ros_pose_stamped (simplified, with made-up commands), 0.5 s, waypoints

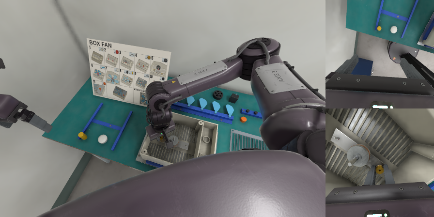R 340 -86 41, 0 0 -100, -13 99 0, 19. L 400 287 298, 0 -1 -100, -42 -91 0, 110. Base. Camera 121 -21 652, 51 -17 -85, -32 -95 0
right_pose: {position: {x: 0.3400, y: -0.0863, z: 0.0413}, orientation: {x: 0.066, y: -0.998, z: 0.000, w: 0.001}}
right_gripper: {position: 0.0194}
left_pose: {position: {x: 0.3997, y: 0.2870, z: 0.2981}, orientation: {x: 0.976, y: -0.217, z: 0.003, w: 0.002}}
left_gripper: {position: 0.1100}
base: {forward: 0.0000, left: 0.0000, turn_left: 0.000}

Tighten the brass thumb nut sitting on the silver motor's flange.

right_pose: {position: {x: 0.3400, y: -0.0860, z: 0.0410}, orientation: {x: 0.036, y: -0.999, z: 0.001, w: 0.001}}
right_gripper: {position: 0.0344}
base: {forward: -0.0001, left: 0.0001, turn_left: 0.000}
